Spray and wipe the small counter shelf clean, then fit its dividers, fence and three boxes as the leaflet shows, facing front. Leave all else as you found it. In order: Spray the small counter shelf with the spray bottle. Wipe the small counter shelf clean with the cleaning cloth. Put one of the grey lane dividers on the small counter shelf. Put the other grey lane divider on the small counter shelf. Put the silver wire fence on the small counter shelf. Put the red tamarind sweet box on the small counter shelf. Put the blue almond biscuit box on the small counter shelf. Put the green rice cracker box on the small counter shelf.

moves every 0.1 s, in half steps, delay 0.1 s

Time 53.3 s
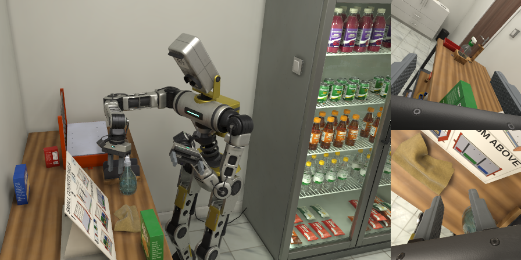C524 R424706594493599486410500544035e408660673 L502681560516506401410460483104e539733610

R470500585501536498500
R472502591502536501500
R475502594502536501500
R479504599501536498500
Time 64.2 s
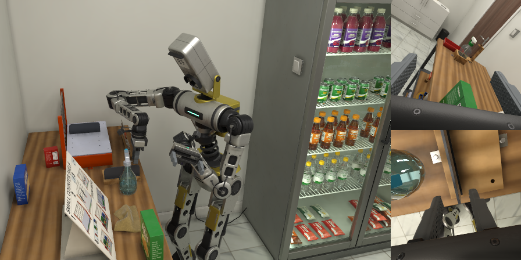C524 R436726649486599496471500596036e404671712 L502681560516506401410460483104e539733610

R497512501
R496534500
R494550499
R495556497
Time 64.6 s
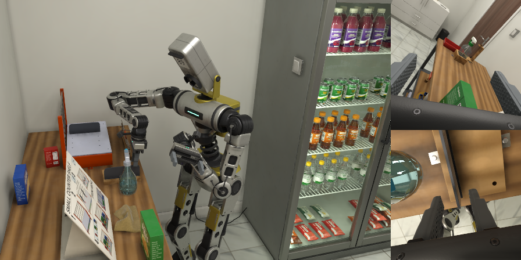C524 R436732649486599496471500596036e405674712 L502681560516506401410460483104e539733610

R495554497
R494548499499500502500
R496534500
hold
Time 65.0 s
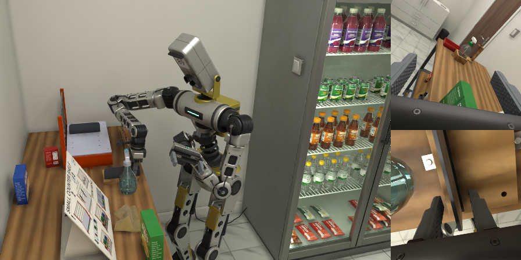C524 R434742649485599496471500596036e406678713 L502681560516506401410460483104e539733610

R501502498
R501500498
R500500500500500500464
hold
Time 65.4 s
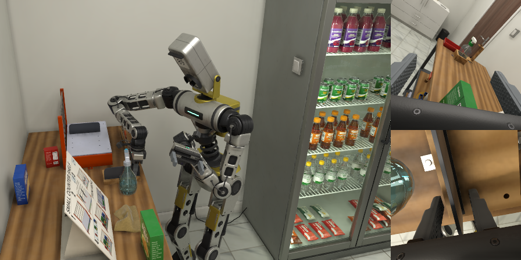C524 R434742649485599496471500596036e406678713 L502681560516506401410460483104e539733610

hold
hold
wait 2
R500482500e496486498
R500460500e494476499
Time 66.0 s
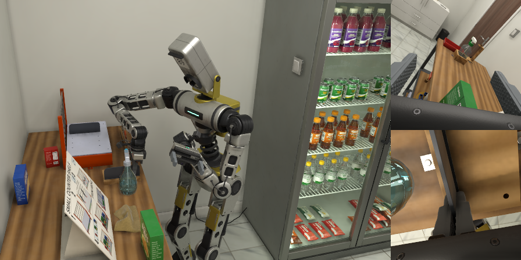C524 R435742649485599496471500596003e406677713 L502681560516506401410460483104e539732610

R497442501
R494432504
R478422514
R461416526
